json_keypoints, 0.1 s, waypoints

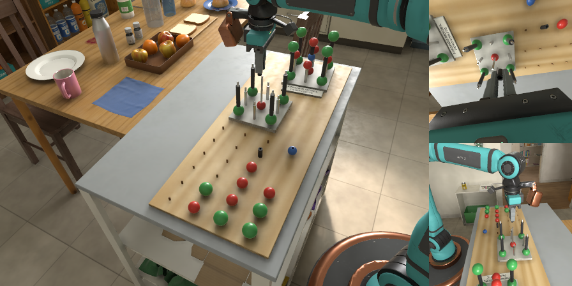R 593 -265 190, 0 1 -100, -8 100 1, 12. Camera 288 502 689, 39 -61 -69, -88 -47 -7
{"arm": {"points": [593.2, -266.2, 309.7, 594.5, -280.9, 189.5, 592.1, -249.3, 189.8]}}

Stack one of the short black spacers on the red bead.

{"arm": {"points": [592.6, -286.0, 303.7, 593.9, -295.8, 183.7, 592.1, -275.7, 183.7]}}
